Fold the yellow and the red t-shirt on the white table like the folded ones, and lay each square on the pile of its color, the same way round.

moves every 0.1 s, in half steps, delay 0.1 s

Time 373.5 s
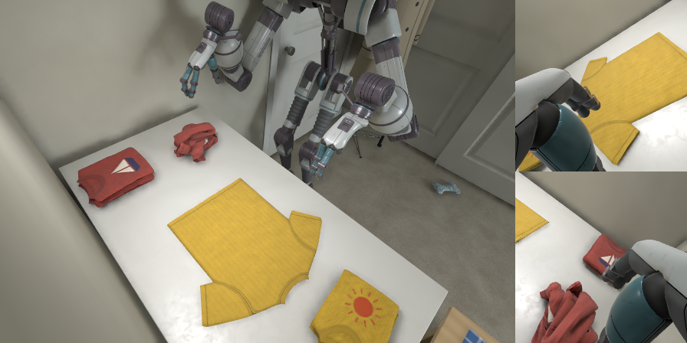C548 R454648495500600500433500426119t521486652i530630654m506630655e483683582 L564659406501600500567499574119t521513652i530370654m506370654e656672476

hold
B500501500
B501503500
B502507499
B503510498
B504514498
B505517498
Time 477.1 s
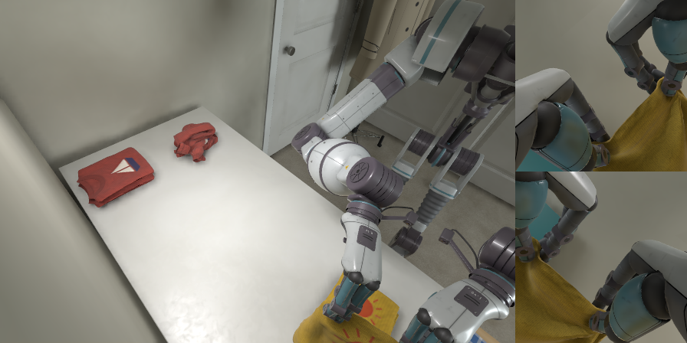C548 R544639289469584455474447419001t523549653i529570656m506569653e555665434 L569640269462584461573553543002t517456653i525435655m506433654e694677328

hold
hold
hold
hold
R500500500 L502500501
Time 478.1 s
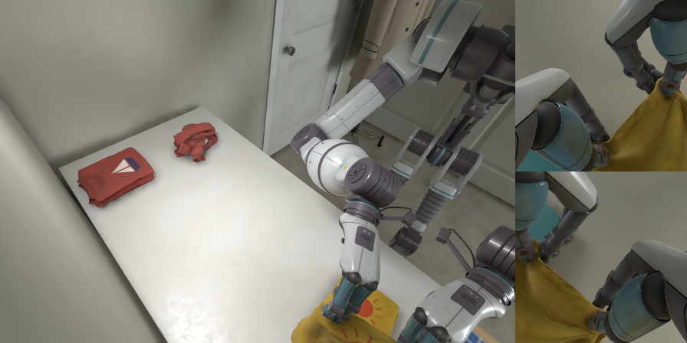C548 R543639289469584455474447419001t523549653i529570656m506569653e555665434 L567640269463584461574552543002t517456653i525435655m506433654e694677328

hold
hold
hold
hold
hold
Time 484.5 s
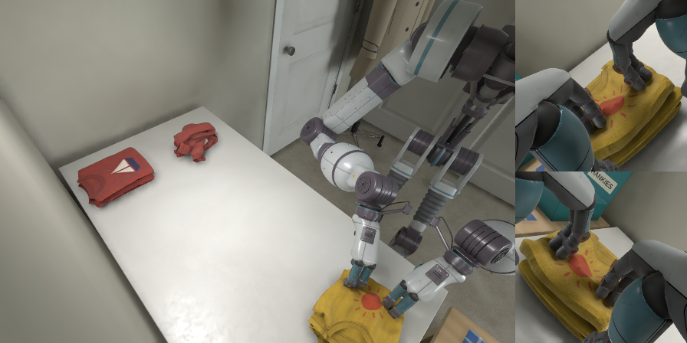C548 R579695331495599486466485407051t521522653i530594654m506594655e571683470 L604696311488599492582514555050t521478653i530406654m506407654e731697358

R509496509 L508494511t500499500
R506494510 L506494510
R507494508 L505494507
R505494507 L505494507
R505494507 L505492507
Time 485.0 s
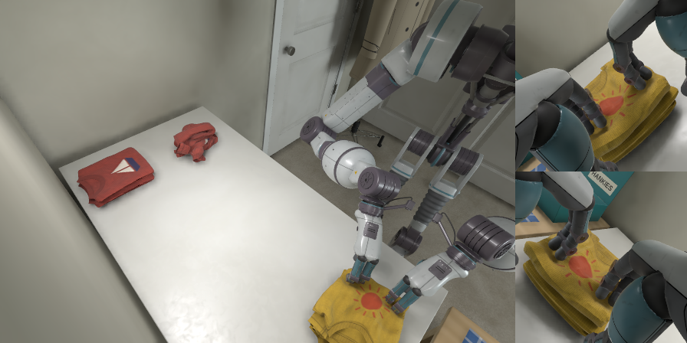C548 R581693334495599486466485407051t521522653i530593654m506594655e571683472 L606694314488599492582514555051t521478653i530406655m506406654e732697359

R505492507 L505492507
R506492505 L505492504
R505494504 L503496504
L501498503
hold
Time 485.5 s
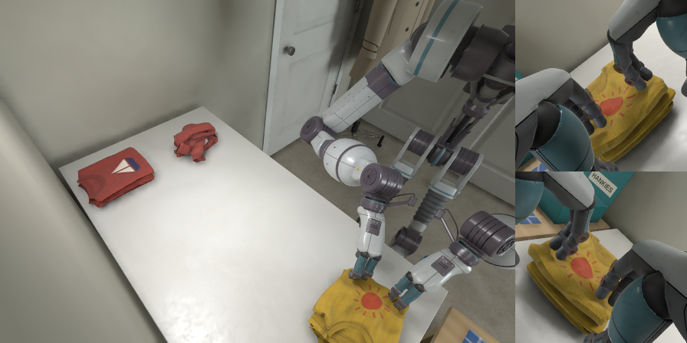C548 R583691335495599486466486407051t521522653i530593654m506594655e571683472 L608692315488599492582514555051t521478653i530406655m506406654e733697360

L500498500
hold
L500500500
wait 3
R500498500
L497502501
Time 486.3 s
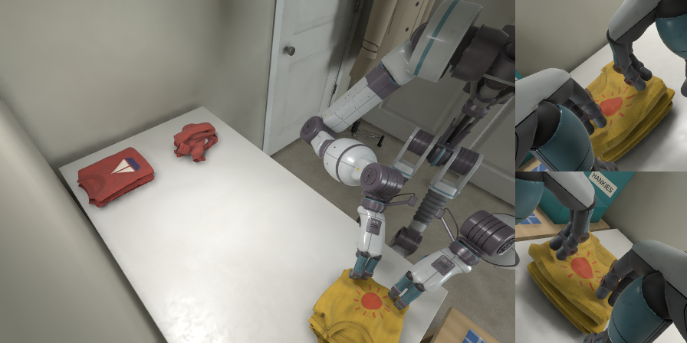C548 R583691335495599487466486407051t521522653i530593654m506594655e571683472 L608692316488599492582514555051t521478653i530406655m506406654e733697360

hold
L500500500
hold
R499494502502502501500 L502494501
R498484504 L504486500501498498500
R496466507503506499500 L505472498501494498500
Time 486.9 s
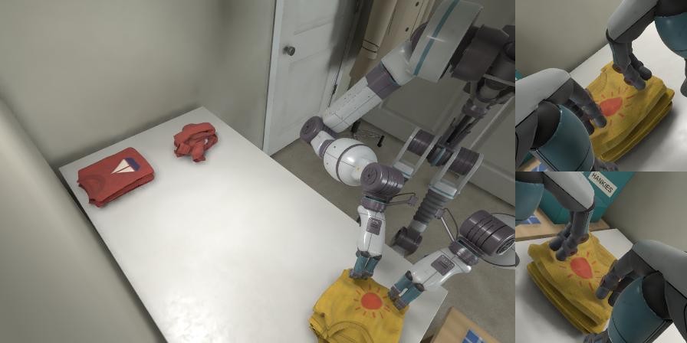C548 R583691335495599487466486407051t521522653i530593654m506594655e571683472 L608692316488599492582514555051t521478653i530406655m506406654e732697360

R492448512504510497500 L510458498502490496500
R488438516504512497500 L513448495502488496500
R482436518504514500500 L513444491504488497500
R479442521504512500500 L514442489504488497500
R472442522503510499500 L513444486502490496500
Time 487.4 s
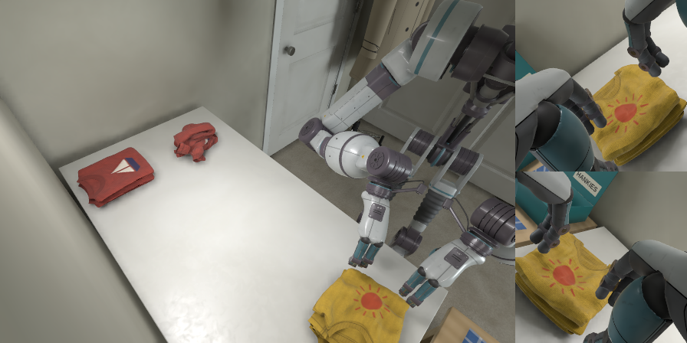C548 R580677339495599490457489410051t521522653i530593654m506594655e568682466 L610680315491599493578512562051t521478653i530407655m506406654e726696356

R466448528503510499500 L514444485501490498500
R460450532503510499500e470476503 L513444482501490498500
R455452533503508499500 L514446480501490498500
R450456533502508501500 L512448479501492498500
R456466530502508501500 L512458481501492498500
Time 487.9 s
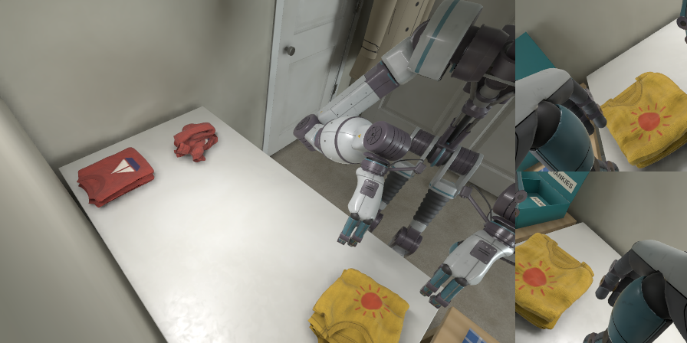C548 R570663347495600492449491414051t521522653i530593654m506594654e561676466 L614665310492600494571510569051t521478653i530407655m506406654e717693349

R467476522 L510468485
R480488513501502498500 L504482491499498497500
R491496505500502500500 L502494496
hold
hold
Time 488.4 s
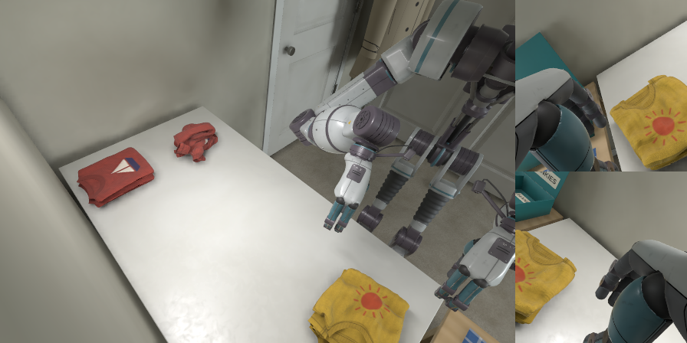C548 R563657352495600493445491417051t521522653i530593654m506594655e558673469 L616658307494600494569509572051t521478653i530407655m506406654e712690344

hold
B500499499
B500497499
B500494499
B500491498
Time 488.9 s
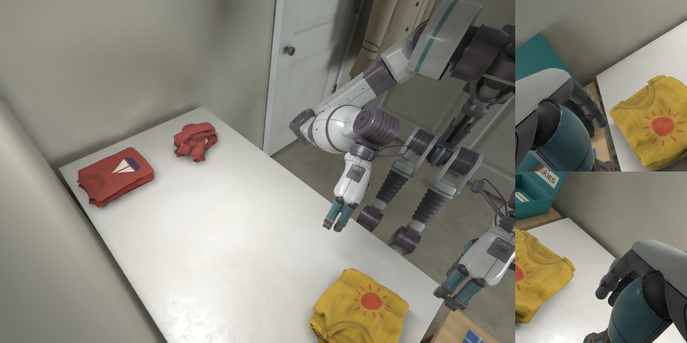C548 R562657353495600493445491417051t521522653i530593654m506594655e557673469 L616658307494600494569509572051t521478653i530407655m506406654e711690344

B500487497
B499484496
B499482496
B499480496
B499477495
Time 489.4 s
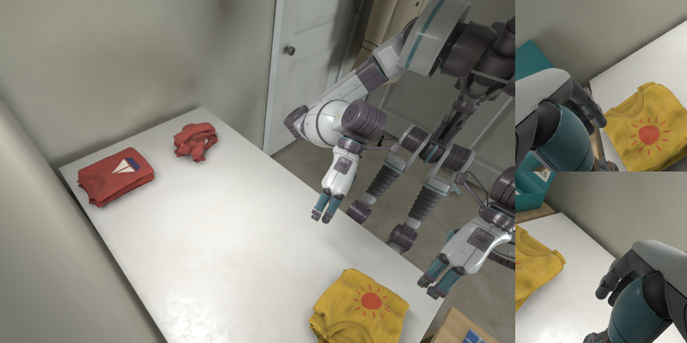C548 R555657360495600493444491418051t521522653i530593654m506594655e552673475 L608658314494600494570509571051t521478653i530407655m506406654e705690349

B499474494
B499472493
B498470493
B498468493
B498466493
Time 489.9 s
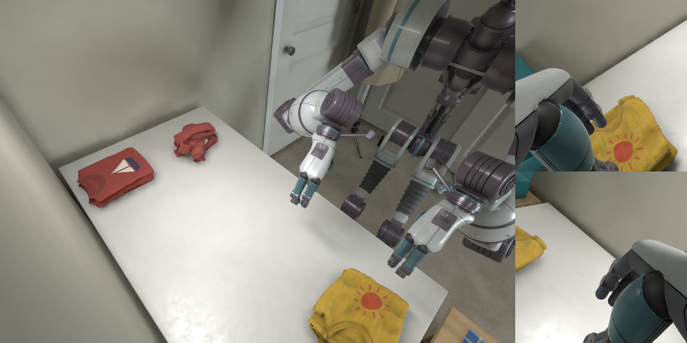C548 R543657371495600493442491419051t521522653i530593654m506594655e543673488 L595658324494600494571509570051t521478653i530407655m506406654e692690358

B499464492
B499463491
B498462491
L500500500 B498461491
B498461491
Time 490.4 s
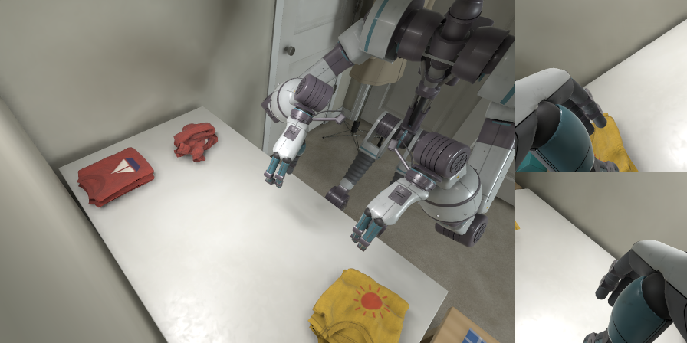C548 R525657390494600493440491421051t521522653i530593654m506594654e530673505 L575658342494600494574509567051t521478653i530407655m506406654e675690371

B498461491
B498460491
B498460491
B498461491
B498462491
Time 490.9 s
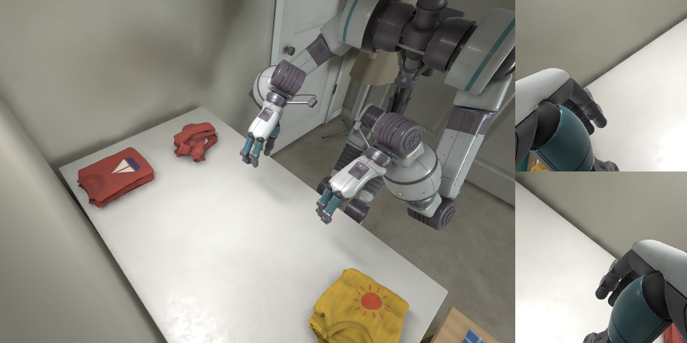C548 R507657411494600493437491423051t521522653i530593654m506594655e516673525 L556658360494600494576509565051t521478653i530407655m506406654e657690386

B498462492
B498463492
B499465492
B499466492
B499468493
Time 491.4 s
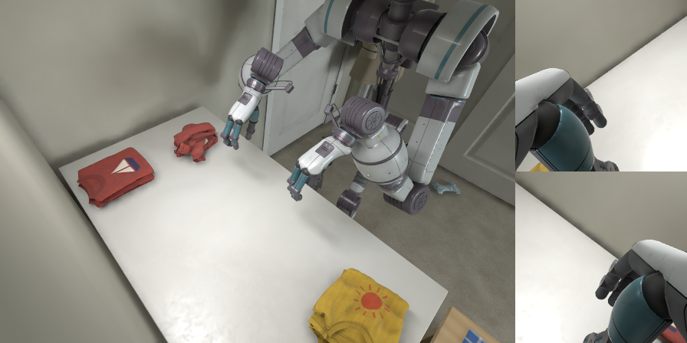C548 R492657430494600493435491425051t521522653i530593654m506594655e504673544 L539657378493600494578509562051t521478653i530407655m506406654e640690400

B498470493
B498472494
B499474494
B499477495
B499480495
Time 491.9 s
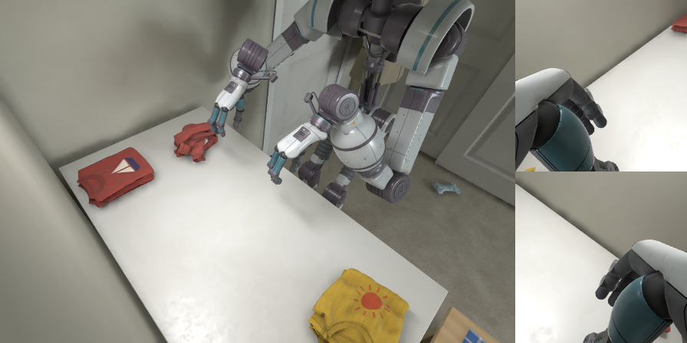C548 R480657445494600493433491426051t521522653i530593654m506594655e494673559 L526657392493600494579509560051t521478653i530407655m506406654e627690412

B499483496
B500485497
B500488497
B500491498
B499494499
